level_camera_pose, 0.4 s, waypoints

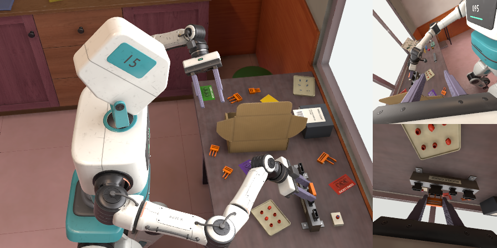R 408 1469 953, 70 71 7, -11 1 99, 48. L 74 1265 1191, 22 49 -84, -95 29 -9, 61. Base. Camera 2339, -1 76 65, 100 1 0
R602867488570571507489501599048 L519816548522549416405529491061 B500500500

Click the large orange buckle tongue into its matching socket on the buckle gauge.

R602873488570571507489501599038 L519816548522549416405529492061
